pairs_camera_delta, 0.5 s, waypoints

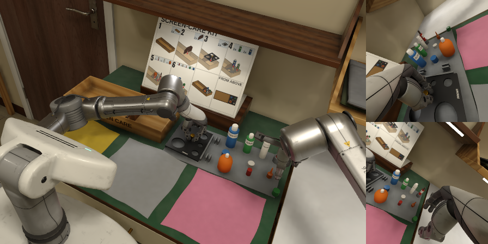R 277 129 835, -9 75 65, 54 -51 66, 45, tips 14 20 134, 26 81 135, 6 81 135, -11 43 71. L 33 57 1112, -16 72 67, -98 -4 -19, 3, tips 17 -41 134, 26 -58 136, 7 -63 135, -11 -43 65. Base. Camera 800, 9 -75 -65

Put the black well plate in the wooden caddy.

R: position x=+0 y=+0 z=+0 grip=+1 thumb thumb_x=+0 thumb_y=+0 thumb_z=+0 index index_x=+0 index_y=+0 index_z=+0 middle middle_x=+0 middle_y=+0 middle_z=+0 ring ring_x=+0 ring_y=+0 ring_z=-1 | L: position x=+1 y=-7 z=-6 grip=-3 thumb thumb_x=+1 thumb_y=-12 thumb_z=-4 index index_x=-2 index_y=+6 index_z=-2 middle middle_x=+0 middle_y=+6 middle_z=-3 ring ring_x=+0 ring_y=-2 ring_z=-5 | base forward=+0 left=+0 turn_left=+0.0
